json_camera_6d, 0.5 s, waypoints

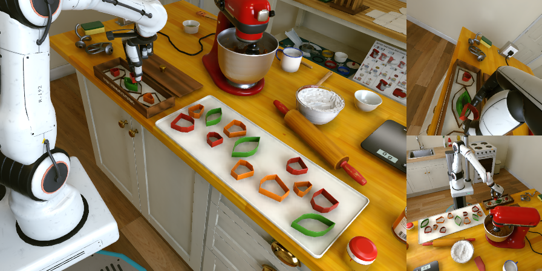R -238 -220 1195, -5 76 65, -42 -61 68, 16, tips 21 40 177, 22 93 178, 9 63 92, -14 59 81, -31 59 74. Base. Camera 1649, 6 -74 -67
{"arm": {"position": [-0.238, -0.220, 1.195], "rotation": [-0.907, 0.239, -0.347, -0.419, -0.607, 0.676], "gripper": 0.016, "thumb": [0.021, 0.040, 0.177], "index": [0.022, 0.093, 0.178], "middle": [0.009, 0.063, 0.092], "ring": [-0.014, 0.059, 0.081], "little": [-0.031, 0.059, 0.074]}, "base": [0.000, 0.000, 0.000]}

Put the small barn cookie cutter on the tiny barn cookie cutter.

{"arm": {"position": [-0.327, -0.280, 1.276], "rotation": [-0.754, 0.401, -0.520, -0.654, -0.531, 0.539], "gripper": 0.001, "thumb": [0.022, 0.048, 0.175], "index": [0.022, 0.085, 0.176], "middle": [0.009, 0.063, 0.092], "ring": [-0.014, 0.060, 0.081], "little": [-0.030, 0.059, 0.074]}, "base": [0.000, 0.000, 0.000]}
